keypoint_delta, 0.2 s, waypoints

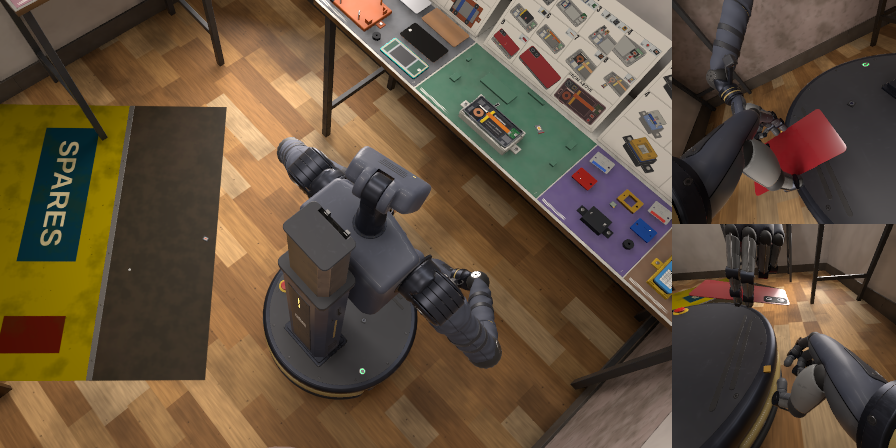R 358 1882 616, -61 77 -20, -36 -4 93, 10, tips 17 29 106, 18 64 108, 7 43 75, -10 40 66, -21 39 60. L 231 1785 673, -16 97 -16, -73 0 68, 74, tips 15 -2 125, 24 -90 125, 6 -92 125, -10 -43 56, -22 -42 51. Base. Camera 2164, 3 92 40, 100 -4 0

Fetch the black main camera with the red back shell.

R500500500502501495498500504t500500500i500501500m500500500r499500500l501500500 L511516457512501497476499504t501490501i499506500m500502500r500500500l501501501 B500500500
